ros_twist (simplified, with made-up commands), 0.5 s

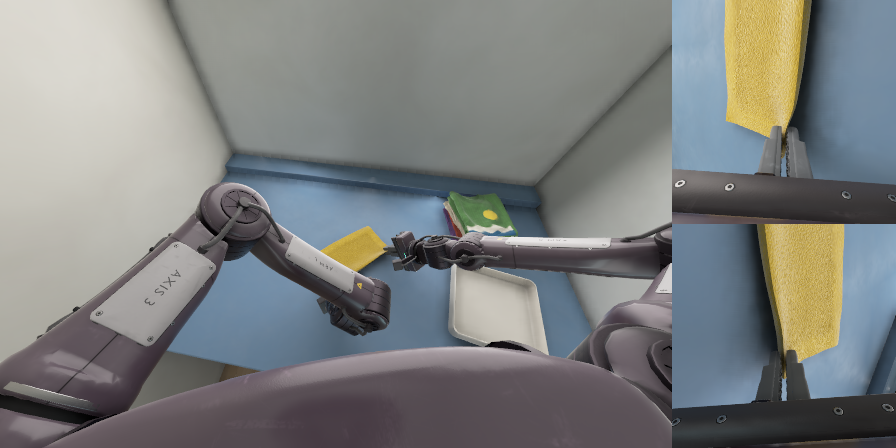R 471 -247 29, 54 32 -78, 71 31 63, 5. L 374 -25 30, 60 18 -78, -72 -32 -62, 5. Base. Camera 128 -15 688, 59 -9 -80, -16 -99 0

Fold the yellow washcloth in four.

right_twist: {linear: {x: 0.000, y: 0.001, z: -0.001}, angular: {x: 0.00, y: 0.01, z: 0.00}}
right_gripper: {position: 0.025}
left_twist: {linear: {x: 0.000, y: -0.001, z: -0.001}, angular: {x: 0.00, y: -0.01, z: 0.00}}
left_gripper: {position: 0.025}
cmd_vel: {linear: {x: 0.000, y: 0.000}, angular: {z: 0.000}}
